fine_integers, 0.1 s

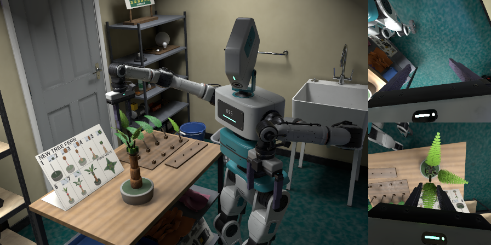R 580 -237 391, 0 2 -100, 97 26 0, 48. L 308 430 287, 0 0 -100, 0 100 0, 128. Base. Camera 1046 1236 1069, -43 -80 -41, -87 49 -4
57998,-23673,39130,-18991,-24792,-266,4765,30816,43004,28698,-22,31415,2,12800,0,0,0

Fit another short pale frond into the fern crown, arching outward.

58022,-23816,38131,-18970,-24816,-337,3766,30812,42924,28760,-26,31411,1,12800,-3,-3,3
